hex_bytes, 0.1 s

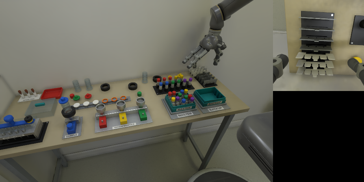R 403 452 814, -1 100 -1, -98 -1 -20, 116, tips 0 -71 176, 30 125 157, 0 68 178, -30 125 157. Base. Camera 554, -2 62 78, 100 4 0

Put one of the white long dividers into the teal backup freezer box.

7AE7ED8678008008003BF800800800800800800800800800800800800800800800
